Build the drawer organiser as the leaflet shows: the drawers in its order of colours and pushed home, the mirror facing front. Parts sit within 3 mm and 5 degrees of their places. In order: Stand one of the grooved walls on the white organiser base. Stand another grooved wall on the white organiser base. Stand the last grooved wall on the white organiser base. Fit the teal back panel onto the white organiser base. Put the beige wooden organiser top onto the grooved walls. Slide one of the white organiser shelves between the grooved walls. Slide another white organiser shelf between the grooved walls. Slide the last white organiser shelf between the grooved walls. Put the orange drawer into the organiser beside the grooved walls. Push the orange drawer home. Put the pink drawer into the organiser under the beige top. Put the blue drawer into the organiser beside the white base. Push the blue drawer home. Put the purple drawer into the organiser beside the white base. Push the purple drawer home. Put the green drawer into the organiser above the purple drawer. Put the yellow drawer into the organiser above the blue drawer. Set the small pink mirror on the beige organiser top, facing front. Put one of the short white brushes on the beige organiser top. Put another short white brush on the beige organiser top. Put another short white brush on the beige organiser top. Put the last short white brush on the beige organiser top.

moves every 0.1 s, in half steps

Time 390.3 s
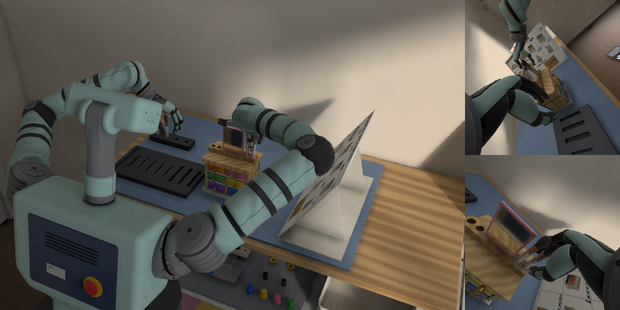C536 R516708547499600510542492590026t513520604i520559605m505559605e541654455 L451701556509600498402509517026t513480604i520442605m505441605e359685546

R499482497 L495500513500492500500t500499500m500501500
R499462497 L493504533499482502500i500499500
R499440497 L486508563499466502500t500499500
R499422497 L483512591499452502500
R501432498500494500500 L479516607499444504500
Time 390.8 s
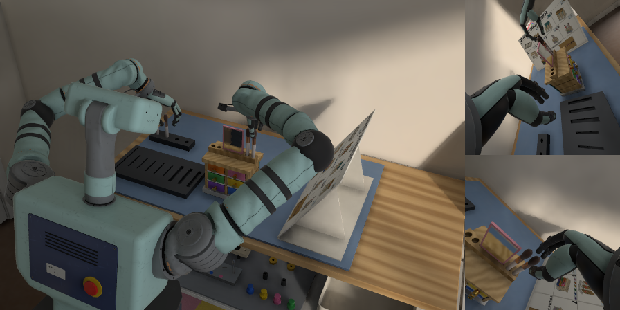C536 R516696547499600510542492590026t513520604i520559605m505559605e539650453 L449704571508600499401507493026t513480604i520442605m505441605e358685546

R503450497501486498500 L477520613499440504500
R510444495499476496500 L479522615501440504500
R515426493499466496500 L480524616501440504500
R520418492499462497500 L479528614501438504500
R522418491499462496500 L478532611502438505500
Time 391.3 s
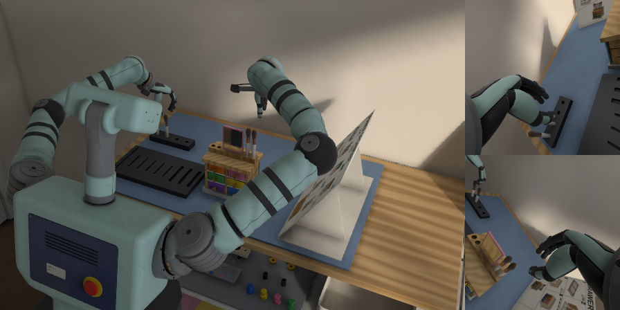C536 R520675546499600509514492599026t513520604i520559605m505559605e541649450 L442713606503600499424502435025t513480604i520442605m505442605e365684547

R518434491501468496500 L481538603502440505500
R513456494501478498500 L484546594501442504500
R508476496501488498500 L486542569503454503500
R501492496500496500500 L490532541503468503500
R498496495 L494516517504482501500
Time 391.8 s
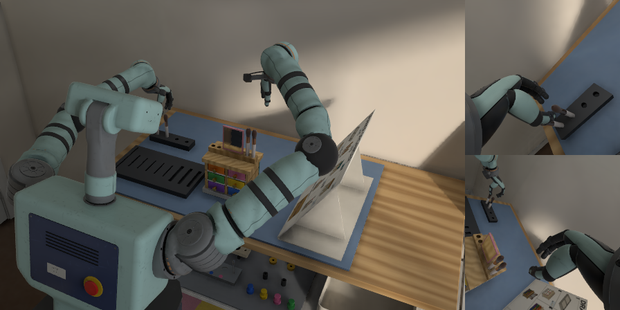C536 R523668545500600509499491600026t513520604i520559605m505559605e541649449 L439723626500600498455499410025t513480604i520442605m505442605e382687548

Re494494504 L497502503
L499498497502500501500
hold
hold
hold
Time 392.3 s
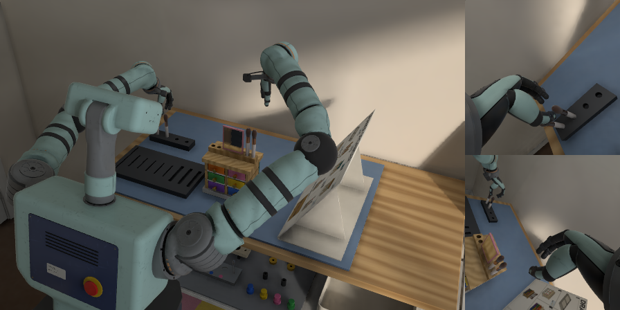C536 R523668545499600509499491600026t513520604i520559605m505559605e540648449 L439724627500600500458500409025t513480604i520442605m505442605e383687548

hold
L498496495
hold
L498496495
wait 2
L498516495
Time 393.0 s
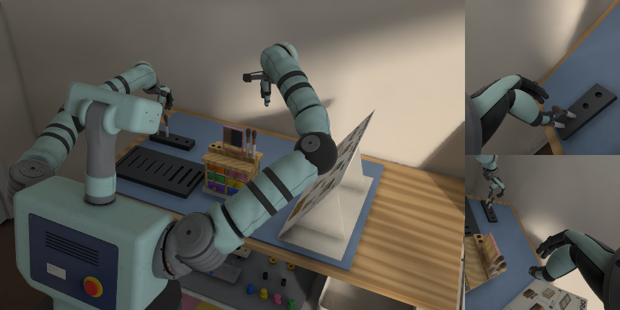C536 R523668545499600509499491600026t513520604i520559605m505559605e540648449 L439724626500600500458500409025t513480604i520442605m505442605e382687548

L498534495
L499540496
L498540495
L498538495
L498538495
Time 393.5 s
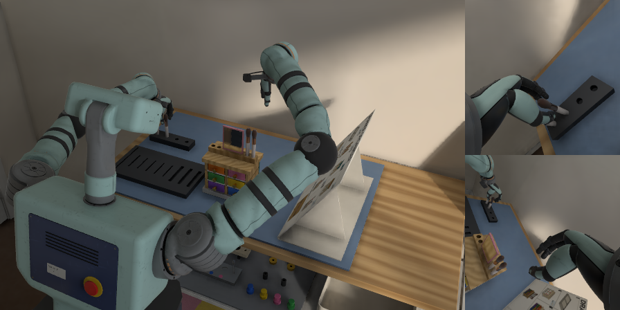C536 R523668545499600509499491600026t513520604i520559605m505559605e540648449 L439736626500600500458500409025t513480604i520442605m505442605e381693548

L499528497
L499518496
L499506496
hold
L498496495
